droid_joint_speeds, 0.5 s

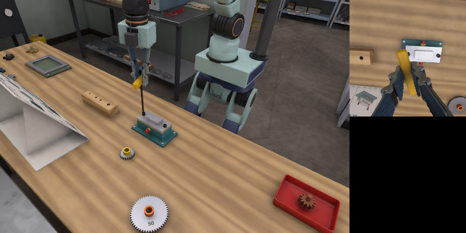R joints 8 19 2 99 -1 62 154, 502 -57 211, 1 0 -100, -33 94 0, 17. Torso joints 370. Base. Camera 964 439 596, -62 -47 -63, -62 78 3

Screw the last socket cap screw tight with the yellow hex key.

[0.33, 0.00, 0.39, -0.03, -0.13, 0.05, -1.98, 1.00, 0.000, 0.000, 0.000, 0.000]
